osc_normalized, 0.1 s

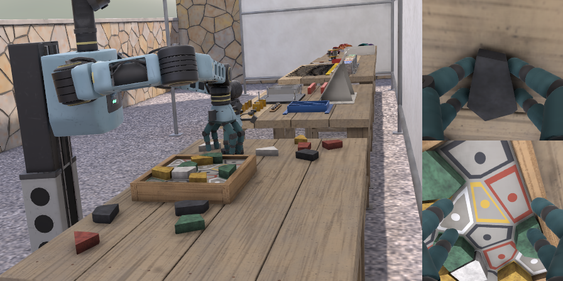R 434 13 106, 0 1 -100, 77 -64 0, 77, tips 19 -47 131, 19 46 131, -19 46 131, -19 -47 131. L 462 331 20, 0 0 -100, -18 -98 0, 28, tips 19 21 131, 19 -23 131, -19 -32 131, -19 31 131. Base. Camera 476 -1552 464, -5 98 -21, 100 4 -7

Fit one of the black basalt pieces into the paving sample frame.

[0.074, -0.127, 0.003, 0.001, 0.001, 0.008, -0.39, 0.000, 0.000, 0.000, 0.000, 0.000, 0.000, 0.000, 0.000, 0.000, 0.000, 0.000, 0.000, 0.000, 0.000, 0.043, 0.000, 0.000, 0.000, 0.76, 0.000, 0.000, 0.000, 0.000, 0.000, 0.000, 0.000, 0.000, 0.000, 0.000, 0.000, 0.000, 0.000, 0.000, 0.000]
